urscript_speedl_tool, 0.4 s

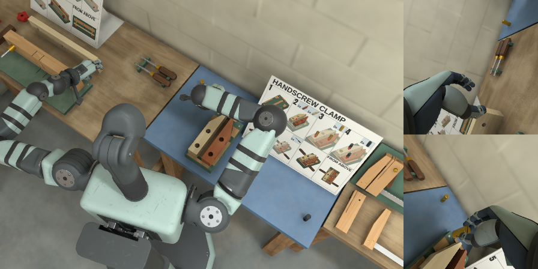R 42 1197 671, -1 100 0, 41 0 91, 12, tips 13 26 105, 20 51 106, 5 50 105, -8 35 49. L -418 1218 810, 5 88 48, -71 37 -60, 44, tips 12 -11 104, 20 -67 105, 5 -68 105, -8 -34 55. Base. Camera 2215, 0 91 41, 100 0 0

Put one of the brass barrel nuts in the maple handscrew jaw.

speedl(in_tool([0.000, 0.000, -0.001, 0.00, 0.00, 0.00]), a=5) # right
rq_move(255) # right
set_thumb([0.000, 0.000, 0.000]) # right
set_index([0.000, 0.000, 0.000]) # right
set_middle([0.000, 0.000, 0.000]) # right
set_ring([0.000, 0.000, 0.000]) # right
speedl(in_tool([0.000, 0.000, 0.000, 0.00, 0.00, 0.00]), a=5) # left
rq_move(116) # left
set_thumb([0.000, 0.000, 0.000]) # left
set_index([0.000, 0.000, 0.000]) # left
set_middle([0.000, 0.000, 0.000]) # left
set_ring([0.000, 0.000, 0.000]) # left
set_base([-0.003, 0.003, -0.035])
